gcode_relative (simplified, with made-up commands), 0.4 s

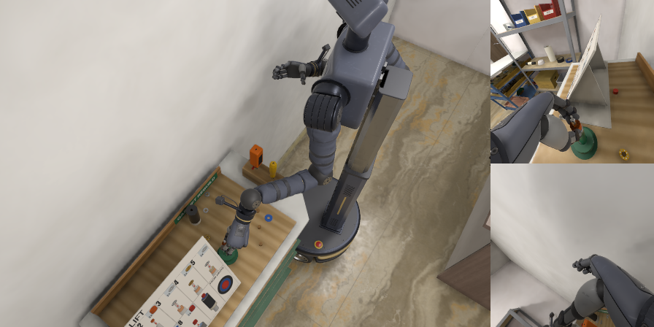R 265 -58 379, -5 96 28, 99 1 15, 96, tips 15 -12 123, 21 106 124, 4 106 125, -13 107 122, -28 104 102. L 255 602 157, 36 13 -93, 33 -94 0, 15, tips 14 -30 124, 24 -60 125, 5 -60 126, -10 -43 56, -22 -42 51. Camera -21 972 1500, 22 -46 -86, -92 -40 -2

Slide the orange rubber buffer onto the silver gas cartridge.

T2 G91 G1 X0.6 Y-0.1 Z2.1 A0.0 B0.0 C0.0 S24.3
T2 M100 (thumb) -0.2 11.5 1.4
T2 M100 (index) 1.2 -8.9 1.4
T2 M100 (middle) 0.0 -8.8 1.4
